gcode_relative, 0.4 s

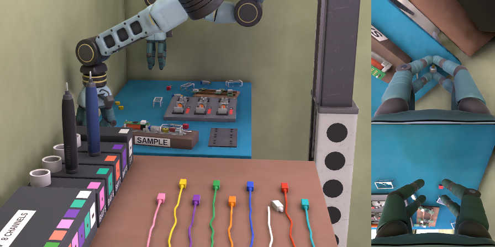R 441 -267 97, 0 -1 -100, 0 -100 1, 31, tips 18 -24 131, 19 24 131, -19 24 131, -19 -23 131. L 522 293 26, 2 -3 -100, 79 61 0, 0, tips 19 6 130, 19 -6 130, -19 -7 128, -19 7 128. Base. Camera 160 1763 526, 9 -95 -30, -100 -9 0

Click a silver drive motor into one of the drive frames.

T1 G91 G1 X0.0 Y0.0 Z0.0 A0.0 B0.0 C0.0 S31.0
T2 G91 G1 X0.2 Y-0.2 Z1.7
T2 M100 (thumb) 0.0 3.1 1.8
T2 M100 (index) 0.0 -3.7 3.6
T2 M100 (middle) 0.0 1.6 2.5
T2 M100 (ring) 0.0 -1.7 2.5
